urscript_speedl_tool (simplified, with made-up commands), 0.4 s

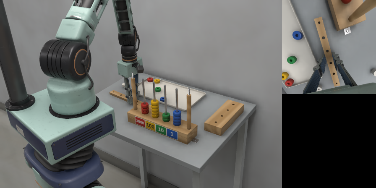R -87 757 1328, 0 100 -1, -68 -1 -74, 25. Base. Camera 781, -3 49 87, 100 7 0

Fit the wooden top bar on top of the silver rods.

speedl(in_tool([0.001, 0.001, -0.029, 0.00, 0.00, 0.00]), a=5)
rq_move(255)
set_base([0.000, 0.000, 0.000])
